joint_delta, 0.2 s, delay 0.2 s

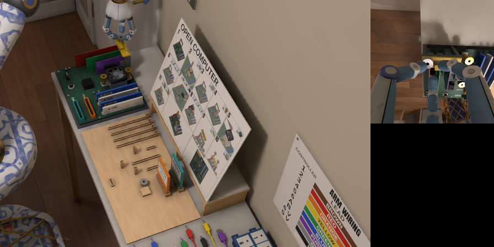R joints -45 57 -35 56 30 74 133, 593 295 132, 1 -1 -100, -47 -88 0, 24, tips 0 -19 145, 18 9 146, -17 11 145. Torso joints 523. Base. Camera 121 -1083 1516, 29 55 -78, 91 -40 6

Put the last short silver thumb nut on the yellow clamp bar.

R509379503717452396183507t500496501i503503500m497501501 B500500500
